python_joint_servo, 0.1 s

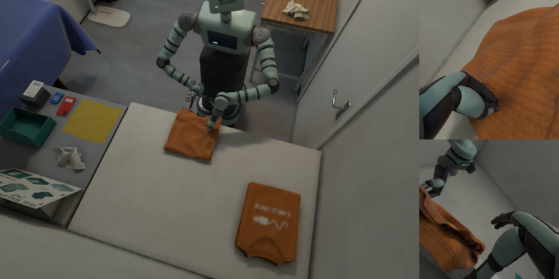R joints 50 36 -85 100 -40 -118 151, 511 -93 -7, 99 0 -14, 14 -1 99, 81, tips 13 -17 100, 18 95 101, 4 95 102. L joints 83 47 -67 90 71 -76 78, 640 96 20, 0 0 -100, -98 20 -1, 0, tips 13 -34 104, 17 -44 105, 4 -45 104. Torso joints 152. Base. Camera 1285 292 1315, -40 -13 -91, -32 95 1
right.servo_j([0.866, 0.628, -1.488, 1.738, -0.700, -2.065, 2.644])
right.gripper.move(0.081)
right.move_thumb(0.013, -0.017, 0.100)
right.move_index(0.018, 0.095, 0.101)
right.move_middle(0.004, 0.095, 0.102)
left.servo_j([1.447, 0.815, -1.166, 1.577, 1.239, -1.321, 1.354])
left.gripper.move(0.000)
left.move_thumb(0.013, -0.034, 0.104)
left.move_index(0.017, -0.044, 0.105)
left.move_middle(0.004, -0.045, 0.104)
torso.move(0.152)
base.move(0.000, 0.000, 0.000)

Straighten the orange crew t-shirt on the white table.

right.servo_j([0.887, 0.626, -1.484, 1.713, -0.688, -2.046, 2.651])
left.servo_j([1.445, 0.814, -1.167, 1.575, 1.237, -1.318, 1.352])
left.move_index(0.017, -0.045, 0.105)
left.move_middle(0.004, -0.046, 0.105)
